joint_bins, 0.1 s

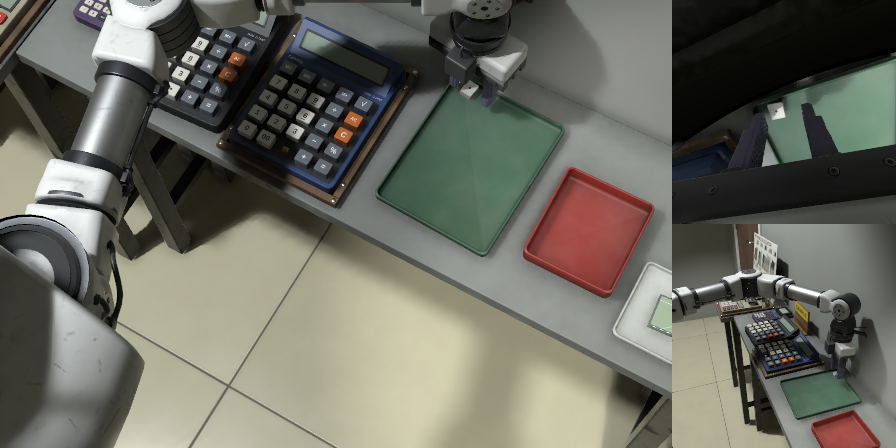R joints -28 92 89 85 88 91 126, 796 -147 32, -1 0 -100, -5 -100 0, 38. Torso joints 554. Camera 162 -487 1278, 28 28 -92, 59 -81 -6

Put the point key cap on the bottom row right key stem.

128 127 129 128 129 127 128 88 128
